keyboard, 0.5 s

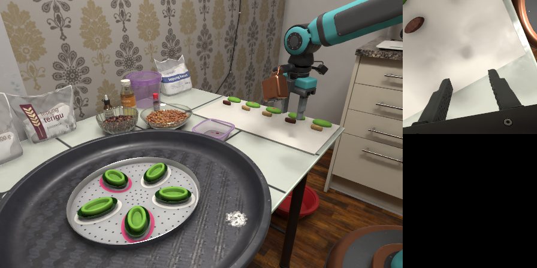R 285 350 808, -1 100 -1, 50 0 -87, 54. Camera 449, -1 46 89, 100 2 0

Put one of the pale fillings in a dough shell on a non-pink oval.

> d88 f22 w39 q12
